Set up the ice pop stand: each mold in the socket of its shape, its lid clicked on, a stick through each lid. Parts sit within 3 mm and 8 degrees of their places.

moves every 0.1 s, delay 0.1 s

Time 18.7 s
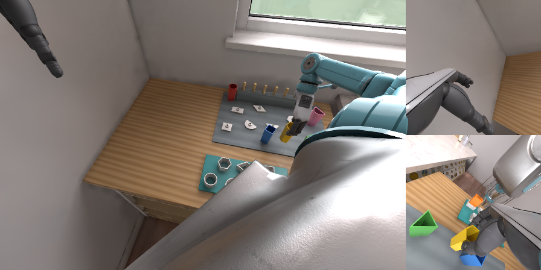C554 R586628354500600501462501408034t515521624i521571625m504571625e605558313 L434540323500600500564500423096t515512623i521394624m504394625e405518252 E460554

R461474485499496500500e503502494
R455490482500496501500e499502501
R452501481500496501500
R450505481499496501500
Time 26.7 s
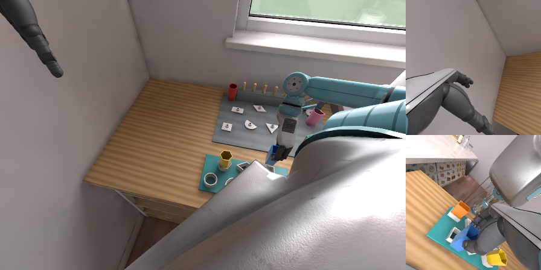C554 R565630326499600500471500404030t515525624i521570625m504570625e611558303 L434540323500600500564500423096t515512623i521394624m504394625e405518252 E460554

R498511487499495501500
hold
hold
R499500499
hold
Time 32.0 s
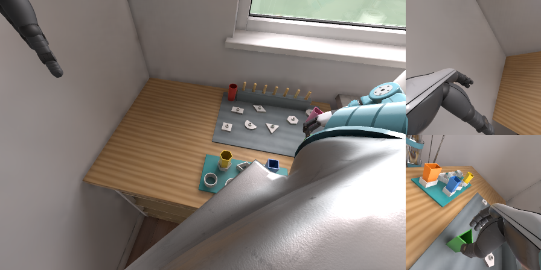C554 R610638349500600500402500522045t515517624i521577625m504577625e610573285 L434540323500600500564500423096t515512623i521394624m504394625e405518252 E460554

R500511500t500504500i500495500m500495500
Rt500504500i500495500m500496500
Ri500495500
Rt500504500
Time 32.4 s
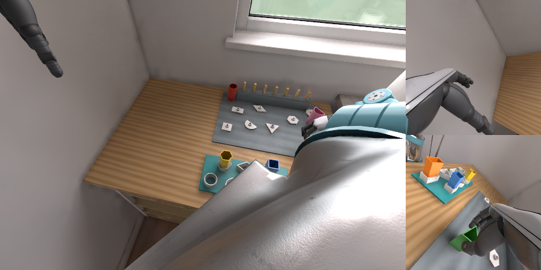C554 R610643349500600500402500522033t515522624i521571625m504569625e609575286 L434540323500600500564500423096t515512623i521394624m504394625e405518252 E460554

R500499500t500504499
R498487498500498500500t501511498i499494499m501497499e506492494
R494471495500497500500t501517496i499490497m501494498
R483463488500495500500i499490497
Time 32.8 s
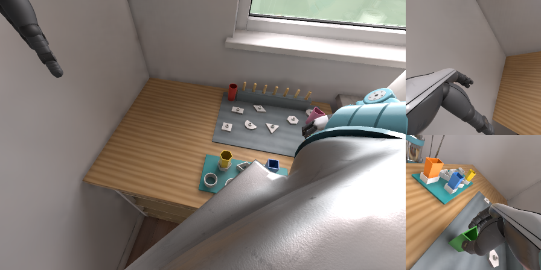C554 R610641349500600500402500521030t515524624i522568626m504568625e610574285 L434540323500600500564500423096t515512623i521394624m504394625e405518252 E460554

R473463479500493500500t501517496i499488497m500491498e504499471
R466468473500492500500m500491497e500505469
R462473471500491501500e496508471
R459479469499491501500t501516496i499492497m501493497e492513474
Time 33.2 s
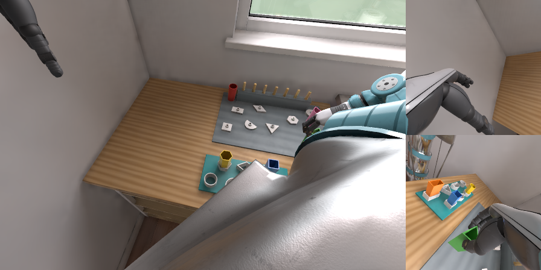C554 R600625342501600501401501512027t516525624i521566625m503567625e612572274 L434540323500600500564500423096t515512623i521394624m504394625e405518252 E460554

R457483468499490501500t501514497i499493498m501494498e492511477
R457486468499490501500t500512497i500495498m501495498
R456488467499490501500
R455491466499490501500
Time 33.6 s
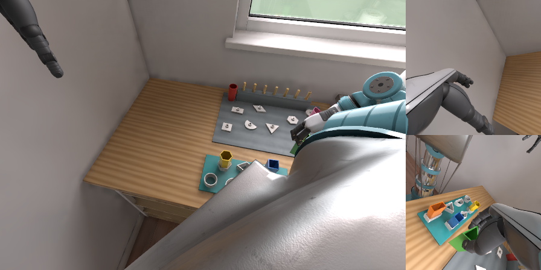C554 R582618328501600500400501497027t516524624i521566625m503567625e609576263 L434540323500600500564500423096t515512623i521394624m504394625e405518252 E460554

R455494466500490501500m501494498
R455501467500490501500t500514497i499493498m501493498
R456508467499490501500
R462520471499491501500
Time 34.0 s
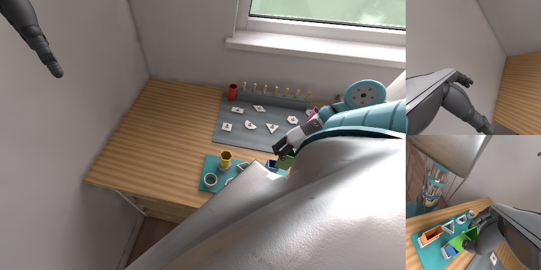C554 R563615314502600501401502483027t515525624i522566625m504568625e607577256 L434540323500600500564500423096t515512623i521394624m504394625e405518252 E460554

R469533477499492501500t501514497
R479538486500494502500t501513497
R490536493500497501500
R497524497t501512497i499493499
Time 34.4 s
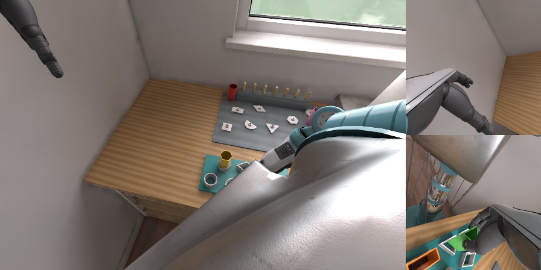C554 R549627304501600500404501472027t515525624i522566625m504568625e603581252 L434540323500600500564500423096t515512623i521394624m504394625e405518252 E460554

R499509499500499500500i499494499
R500501500
Rt500511498
Rt500509498i499495499m501494498
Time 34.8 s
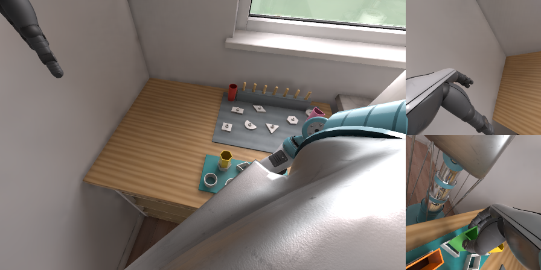C554 R548633304501600500405501470027t515525624i522566625m504568625e602583252 L434540323500600500564500423096t515512623i521394624m504394625e405518252 E460554

R501507501500499501500
R501516501501497502500t500509498i499496499
R501520501501497501500
R500519500t500508498
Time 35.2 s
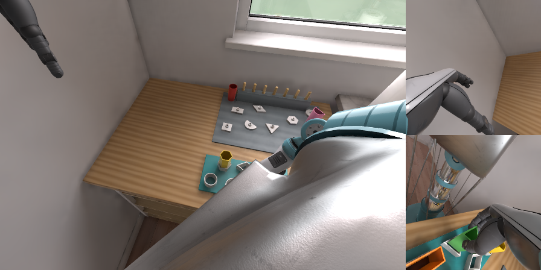C554 R549637304499600501405499468027t515524624i522566625m504568625e601583252 L434540323500600500564500423096t515512623i521394624m504394625e405518252 E460554

R500513500m501495498
Rt500509498
Rt501511498m500494498
Rt501514497i499493498m500493498
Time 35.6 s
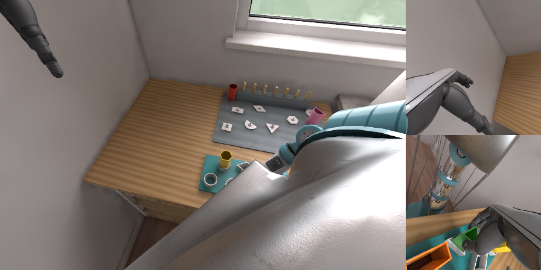C554 R549642304499600501406499467028t515524624i522566625m504568625e600585252 L434540323500600500564500423096t515512623i521394624m504394625e405518252 E460554

Rt501513497i499494498m500494498
Rt500505499i500498499m501498499
Rt500499500i500501500m501500500
Rt500498500i500501500m501501500
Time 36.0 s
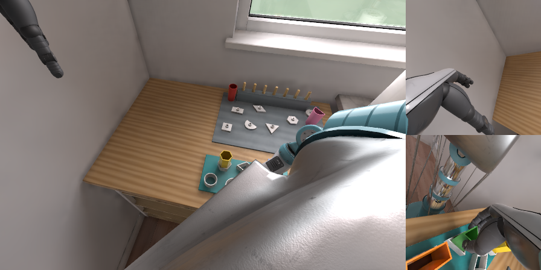C554 R549642304499600501406500467027t515524624i521566625m503568625e600585252 L434540323500600500564500423096t515512623i521394624m504394625e405518252 E460554

Rt500498500i500502500m500502500
Rt500497500i500503500m500503500
Rt500495500i500506500m500506500
Ri499508500m501507500
Rt500498500
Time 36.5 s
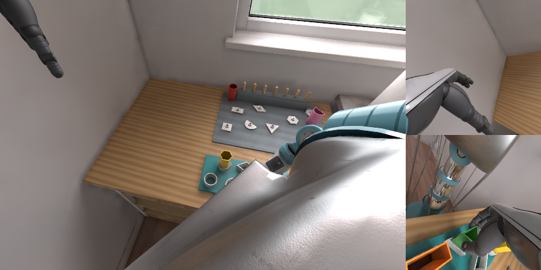C554 R549642304499600501406500467035t515520624i522570625m504572625e600585252 L434540323500600500564500423096t515512623i521394624m504394625e405518252 E460554

Ri499503500m500502500
R500499500t500499500i500502500m500501500
R500487500500502500500
R500470500500505500500t500498500m500501500e503495495
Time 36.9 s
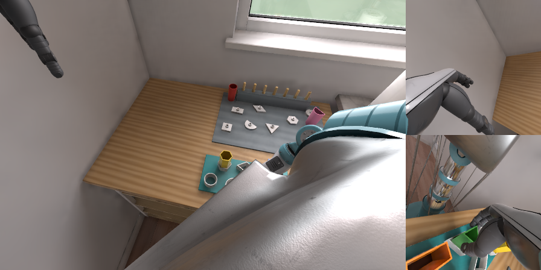C554 R549642304499600501406500467043t515518624i521576625m504577625e600585252 L434540323500600500564500423096t515512623i521394624m504394625e405518252 E460554

R500457501500507500500t500495500i500504500m500504500e505493495
R500450503500508500500e507491499
R499447508500509500500t500497500
R499449514499510501500
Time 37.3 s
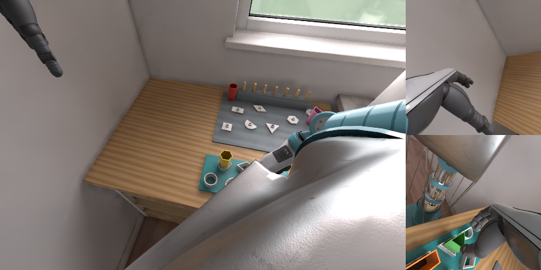C554 R549628304499600501403500474048t515515624i521579625m504579625e603581251 L434540323500600500564500423096t515512623i521394624m504394625e406518252 E460554

R498467527499515501500
R496489542500521500500
R495503552500524500500
R495508554500524500500
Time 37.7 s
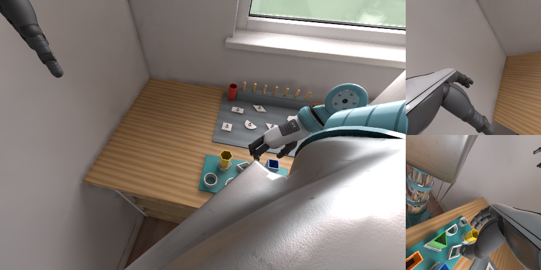C554 R548611316499600501400499498052t515513624i521580625m504581625e605581260 L434540323500600500564500423096t515512623i521394624m504394625e405518252 E460554

R496510555500524500500
R496510555501524500500
R495510554501525500500
R495510554501525500500e484513529
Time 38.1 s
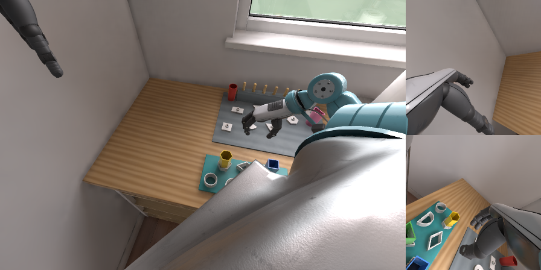C554 R546615336500600500404500528052t515513624i521580625m504581625e602586274 L434540323500600500564500423096t515512623i521394624m504394625e405518252 E460554

R495510555501524500500
R496510555501524500500
R496510555501525500500
R495509555501525500500
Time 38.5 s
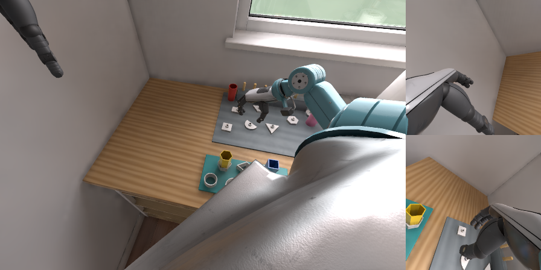C554 R545619359500600500420500560052t515513624i521580625m504581625e596591287 L434540323500600500564500423096t515512623i521394624m504394625e405518252 E460554

R495509554501524500500
R495510554501524500500
R496510554501525500500
R496510555501525500500
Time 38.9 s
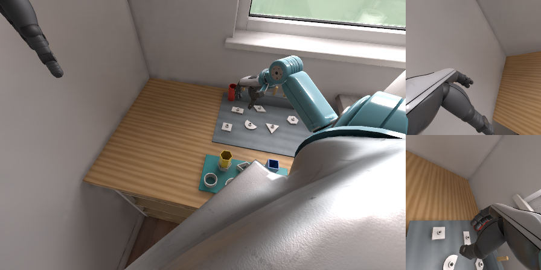C554 R543623382500600500446500584052t515513624i521580625m504581625e586593302 L434540323500600500564500423096t515512623i521394624m504394625e405518252 E460554

R495510555501524500500
R495510554501524499500
R495511554501525499500
R495511553501524500500
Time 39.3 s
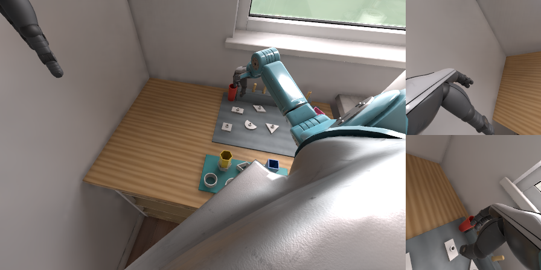C554 R541628408500600499484501599052t515513624i521580625m504581625e570591317 L434540323500600500564500423096t515512623i521394624m504394625e405518252 E460554

R495513543501519500500
R496516531501514499500
R498513517501508499500
R499506506
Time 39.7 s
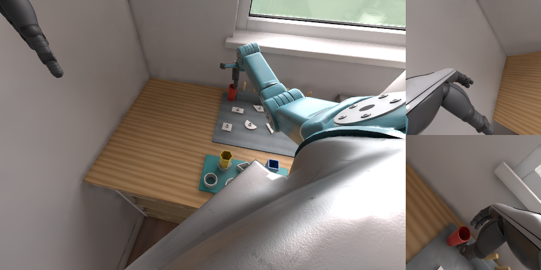C554 R540634426499600499513501599052t515513624i521580625m504581625e553582332 L434540323500600500564500423096t515512623i521394624m504394625e406518252 E460554

hold
hold
R499509501
R499517501t500504500i500497500m500497500
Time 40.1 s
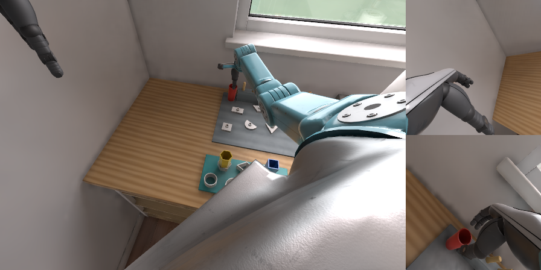C554 R540635428500600500516500599052t515513624i521580625m504581625e551580333 L434540323500600500564500423096t515512623i521394624m504394625e405518252 E460554

R499519501t500506500i500492500m500492500
R500516501i500490500m500490500
R500509500t500504500i500496500m500495500
Rt500504500i500496500m500496500
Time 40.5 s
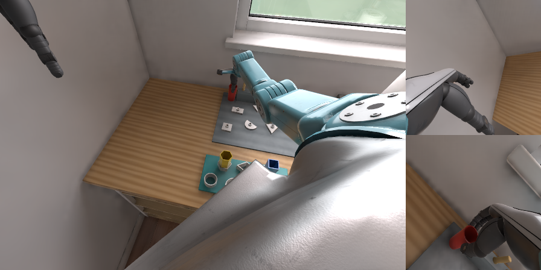C554 R540642428500600500516500599041t515518624i521574625m504574625e548579334 L434540323500600500564500423096t515512623i521394624m504394625e405518252 E460554

hold
Rt500499500
R500499499t500505499m500498499
R498491491500494500500t501513498i500494499m500496499
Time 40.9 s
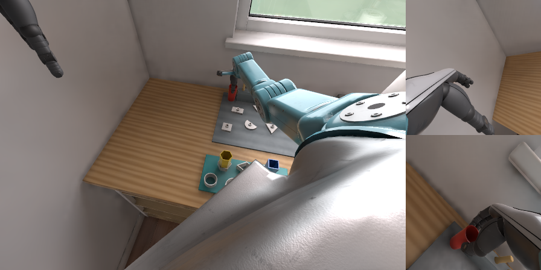C554 R539643428500600500516500599037t515519624i521571625m504571625e548579334 L434540323500600500564500423096t515512623i521394624m504394625e405518252 E460554

R495482481500486500500t502519496i500490498m500495498
R493479470500479500500
R491481461500474500500t501518496i499488497m500492498
R489484456500471500500t501517496
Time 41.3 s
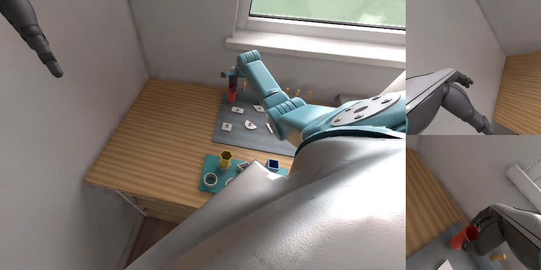C554 R537636419500600501493499600033t515522624i522571625m504571625e557587327 L434540323500600500564500423096t515512623i521394624m504394625e405518252 E460554

R488486455499470500500
R488487455499470500500m501493498
R489487456499470500500t501516497i500489498
R489488456499471500500t501515497i500490498m501494498
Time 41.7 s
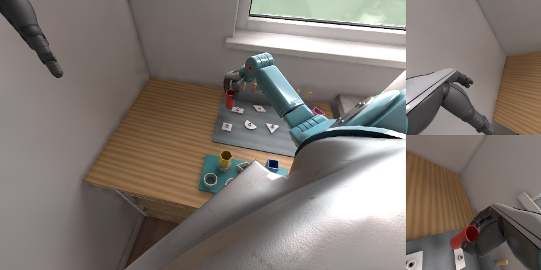C554 R532630400501600501452499588033t515522624i521571625m504570625e572592315 L434540323500600500564500423096t515512623i521394624m504394625e405518252 E460554

R488489456499471500500
R488489456499471500500t501514497i499491498e519497488
R489489456499470501500t500513498i499492499m500495499e517496490
R489489456499470501500t500512498e515495492
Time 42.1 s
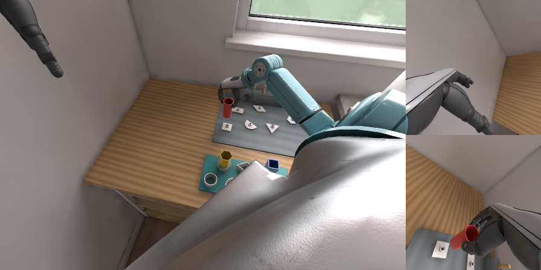C554 R527625381501600501420500560034t515521624i521570625m504570625e582591309 L434540323500600500564500423096t515512623i521394624m504394625e405518252 E460554

R489489456499471500500i499493498
R488489455499471500500t501510498i499494498m500496499
R488489456499470500500t501508499i500495499
R489488456499470500500i500496499m500497499
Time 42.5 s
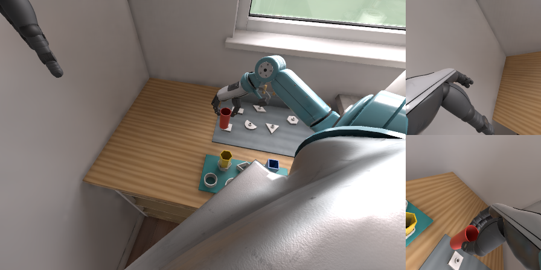C554 R522620362500600501402500521034t515521624i521570625m504570626e588589306 L434540323500600500564500423096t515512623i521394624m504394625e405518252 E460554

R489489456499471500500t501509498i500495499
R488490456499471500500
R488492456499470500500
R488494456499470500500t500511498i499493499m501496499
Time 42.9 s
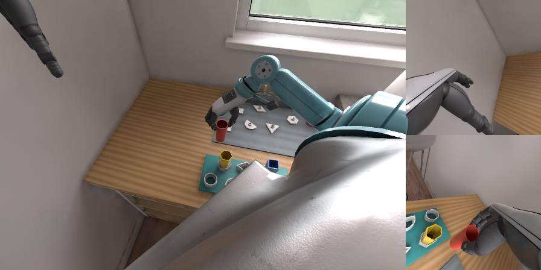C554 R517616343500600501402501478034t515521624i521571625m504570626e591586306 L434540323500600500564500423096t515512623i521394624m504394625e405518252 E460554

R489497456499471500500t500513497i499492498m501495498e494501506
R489503456499471500500t501514497i499491498e491505505
R488510457500471500500
R490522461500474500500
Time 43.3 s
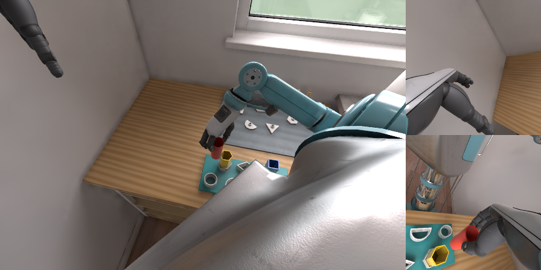C554 R512616325500600501421501439034t515521624i521570625m504570625e589586309 L434540323500600500564500423096t515512623i521394624m504394625e405518252 E460554

R492533468499477500500
R495537480499484500500
R497533492500491500500
R500521497500496500500
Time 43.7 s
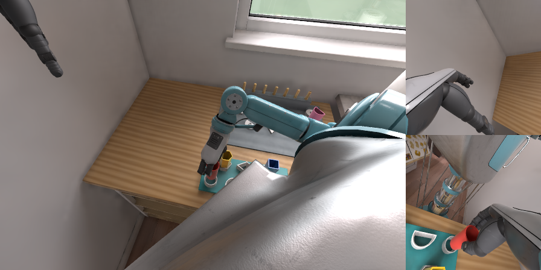C554 R509630313500600501441501419034t515521624i521570625m504570625e584590308 L434540323500600500564500423096t515512623i521394624m504394625e406518252 E460554

hold
R500501500
R500500501500500500500
hold
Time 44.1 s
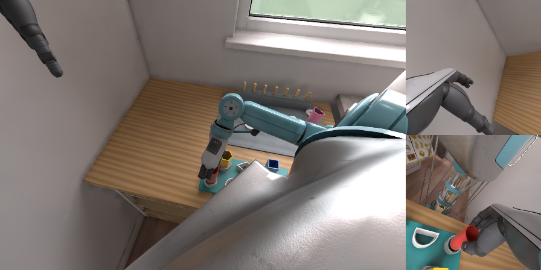C554 R509633313500600501443501418034t515521624i521570625m504570625e583591307 L434540323500600500564500423096t515512623i521394624m504394625e405518252 E460554

R500501500
R499508501499500500500
R499517502497500501500
R499521503
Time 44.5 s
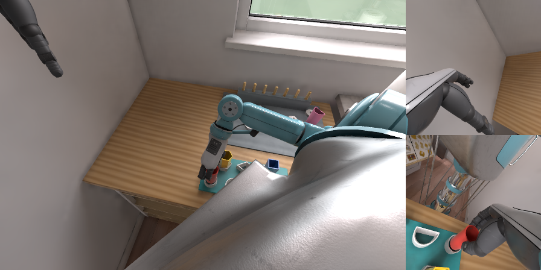C554 R509635313500600500443500418034t515521624i521570625m504570625e583592307 L434540323500600500564500423096t515512623i521394624m504394625e405518252 E460554

R500519501499500500500
R500512500
hold
Rt501515497i500491498m500494499
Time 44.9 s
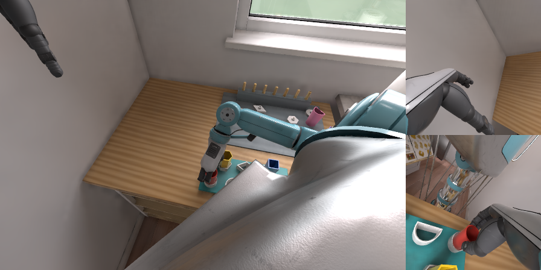C554 R508642314500600497443498418034t515522624i521570625m504570625e582593306 L434540323500600500564500423096t515512623i521394624m504394625e406518252 E460554

Ri500490498
R500500500
hold
hold
hold
R500500500
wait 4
Rt500508499i500495499m500497499
Rt500501500i500499500m500499500
Rt500499500i500501500m500501500
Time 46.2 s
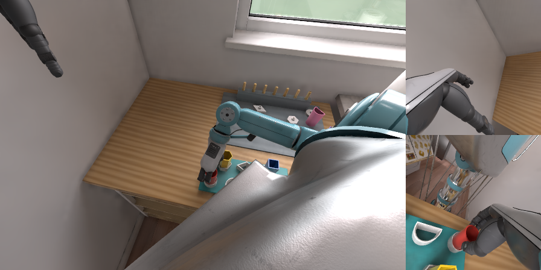C554 R508642313500600498443498418034t515521624i522570625m504570626e582593306 L434540323500600500564500423096t515512623i521394624m504394625e405518252 E460554

Rt500499500i500502500m500502500
Rt500498500i500503500m500503500
Rt500498500i500503500m500503500
Rt500494500i500506500m500507500
Rt500496500
Rt500498500i499503500m500504500
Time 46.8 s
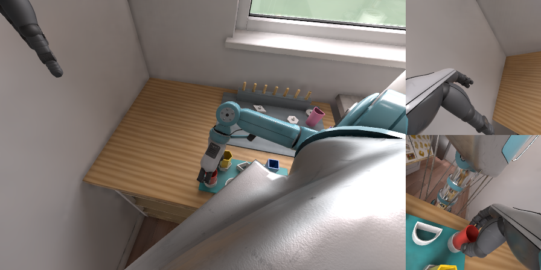C554 R508642313500600498443498418045t515516624i522576626m504576626e582593306 L434540323500600500564500423096t515512623i521394624m504394625e405518252 E460554

hold
R501492500500501500500t500499500i500502500m500501500
R503478501500503500500i500502500
R512470504500507500500t500503500i500498500m500498499
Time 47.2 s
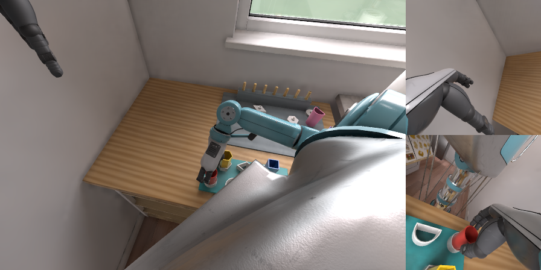C554 R508639313500600498442498418049t515515624i521579625m504579626e582593306 L434540323500600500564500423096t515512623i521394624m504394625e406518252 E460554

R526472510500512500500t501510499i500493499m500496499
R539481514500516500500t500501500i500499500m500499500e540476484
R547492517500519500500t501507500i500496500m500497500e540477473
R550500518499520500500t500497500i500501500m500499500e535481465
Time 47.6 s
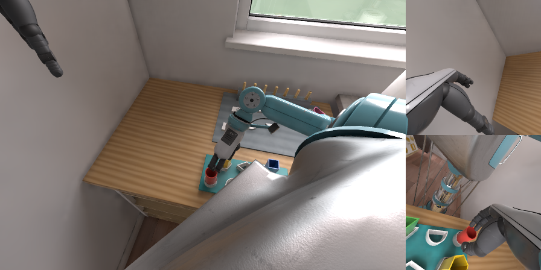C554 R518629317499600498430498428040t515520624i521575625m504577625e594585303 L434540323500600500564500423096t515512623i521394624m504394625e406518252 E460554

R551502518499520499500e527486463
R551502518500520499500i500501500
R552502519501521499500t500499500
R552502519500521499500
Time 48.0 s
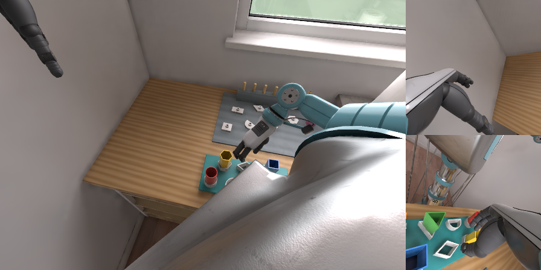C554 R542629325498600498411497455043t515518624i521576625m504576625e606579288 L434540323500600500564500423096t515512623i521394624m504394625e405518252 E460554

R552502518500520498500
R551502518500520498500
R551502519500520499500
R551502519500520499500
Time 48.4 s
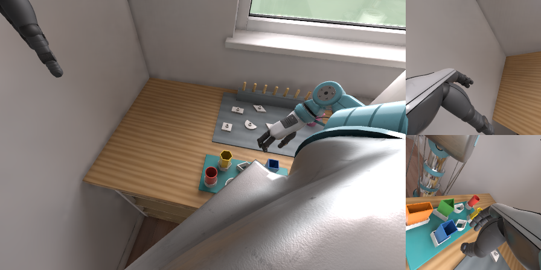C554 R565630333499600498401498484042t515518624i521576625m504576625e609577276 L434540323500600500564500423096t515512623i521394624m504394625e405518252 E460554

R551502518500520499500
R551502518501521499500
R551502518501521499500
R551503518500520499500
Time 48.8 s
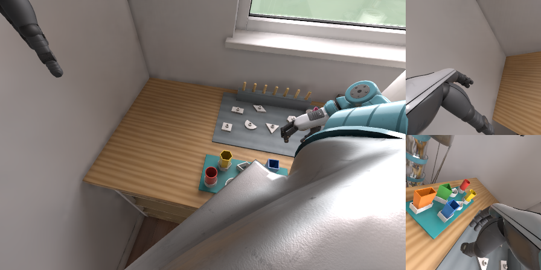C554 R586630341499600499401499514042t515518624i521576625m504576625e610576272 L434540323500600500564500423096t515512623i521394624m504394625e405518252 E460554

R551502519500520499500
R551502519500520499500
R551502518500521499500
R550502518501520498500
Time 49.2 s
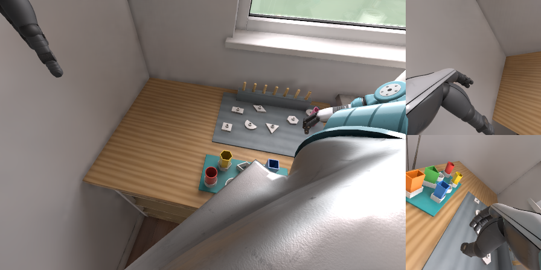C554 R608631348498600499409499542042t515518624i521576625m504576625e610575275 L434540323500600500564500423096t515512623i521394624m504394625e405518252 E460554

R550503518501520498500
R544506516500518499500
R533512512500514499500
R520512508500508499500
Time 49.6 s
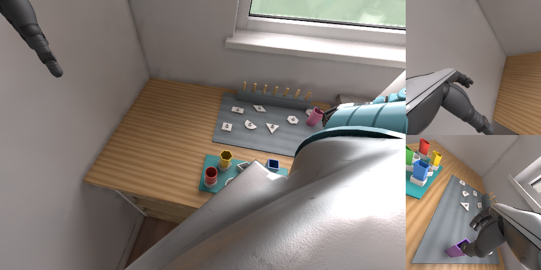C554 R628632355499600500424499565042t515518624i521576625m504576625e611573284 L434540323500600500564500423096t515512623i521394624m504394625e405518252 E460554

R508507504500503499500
R501502501500501499500
hold
hold
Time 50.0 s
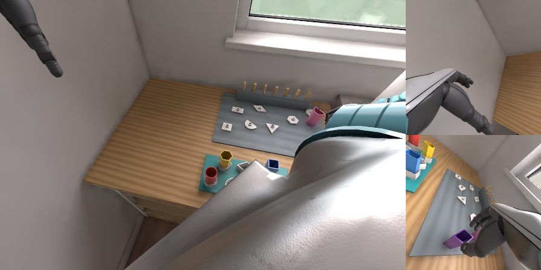C554 R632635356500600500428500569042t515518624i521576625m504576625e610572288 L434540323500600500564500423096t515512623i521394624m504394625e406518252 E460554

R500509500
R500517500t500502500i500497500m500498500
R500519500t500508500i500492500m500492500
R500516500t500501500i500499500m501500500
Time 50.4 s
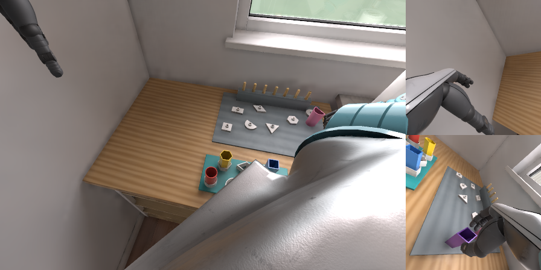C554 R632638356500600500428500569042t515518624i521575625m504575625e609573289 L434540323500600500564500423096t515512623i521394624m504394625e405518252 E460554

R500510500t500507499i500496499m500498499
Rt500501500i500497500m500497500
Rt500503500m500496500
Rt500502501i500497501m500496501
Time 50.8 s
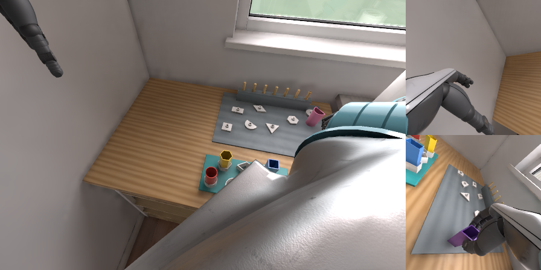C554 R632643356500600500428500569031t515524624i521569625m504570625e608574292 L434540323500600500564500423096t515512623i521394624m504394625e405518252 E460554

R498498500500499500500t500499500i499500500
R488491496500493500500t500506499i500496499m500499499
R476484491500487500500t501513496i500492497m500497498e507498475
R463480486500482500500t501518496i500489497m500496498
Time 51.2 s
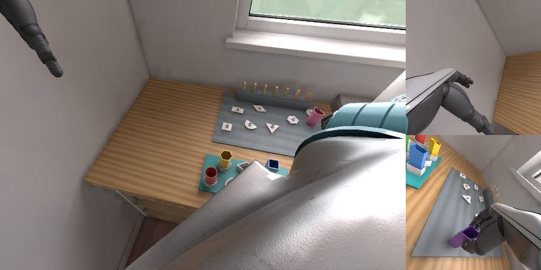C554 R630641356500600500425500566029t515524624i521568625m504568625e608575289 L434540323500600500564500423096t515512623i521394624m504394625e405518252 E460554

R455480483500478500500m500495499
R452481482500476500500i499489497m500494498
R451482482500476501500
R450482482500476501500
